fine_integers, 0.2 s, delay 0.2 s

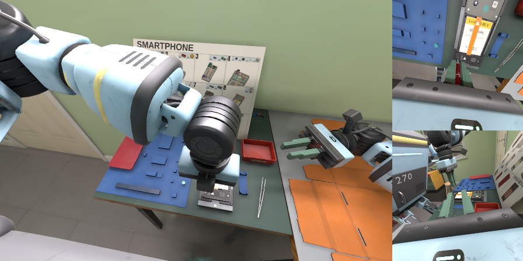R 477 -191 111, -32 95 0, 95 32 0, 20. L 372 10 70, 0 0 -100, -5 -100 0, 10. Base. Head 9 49. Camera 223 12 439, 65 10 -75, 15 -99 0
47653,-19134,11135,-9647,-13472,-9630,1965,37209,1022,6987,-31375,734,-74,997,0,0,0,1520,8485

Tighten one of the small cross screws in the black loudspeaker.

47674,-19140,11122,-9634,-13455,-9639,1965,37134,1018,6585,-27677,14836,36,0,-6,4,1,1528,8481
